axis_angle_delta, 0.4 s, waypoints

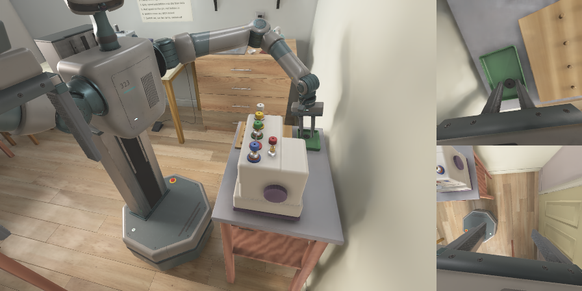R 405 -446 472, 0 0 -100, 0 -100 0, 128. L 701 397 22, 17 4 -98, -98 -3 -17, 35. Base. Camera 710 -507 693, -37 66 -66, 90 43 -7

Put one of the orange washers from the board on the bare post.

right position: 0.0 0.0 0.0
left position: -0.7 -0.3 3.7; rotation: 0.11 0.38 -0.92 0.8; gripper: 3.8
base: 0.0 0.0 0.0
